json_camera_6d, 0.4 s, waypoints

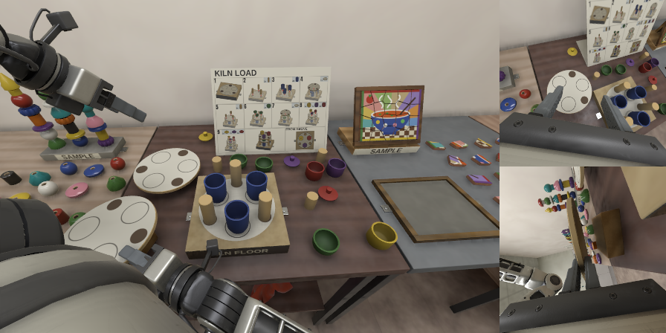R -229 169 381, -90 -21 38, 10 76 64, 9. L -259 -117 417, 31 18 93, 87 33 -36, 71. Base. Head 32 43. Camera 472, 0 -74 -68
{"right": {"position": [-0.229, 0.169, 0.381], "rotation": [0.422, -0.615, 0.666, 0.095, 0.761, 0.642], "gripper": 0.009}, "left": {"position": [-0.259, -0.117, 0.417], "rotation": [0.373, -0.926, 0.059, 0.874, 0.329, -0.357], "gripper": 0.071}, "base": [0.000, 0.000, 0.000], "head": [0.555, 0.742]}

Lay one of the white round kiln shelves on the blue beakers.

{"right": {"position": [-0.193, 0.120, 0.351], "rotation": [0.465, -0.599, 0.652, -0.006, 0.734, 0.679], "gripper": 0.000}, "left": {"position": [-0.259, -0.117, 0.416], "rotation": [0.373, -0.926, 0.059, 0.874, 0.330, -0.356], "gripper": 0.071}, "base": [0.000, 0.000, 0.000], "head": [0.556, 0.739]}
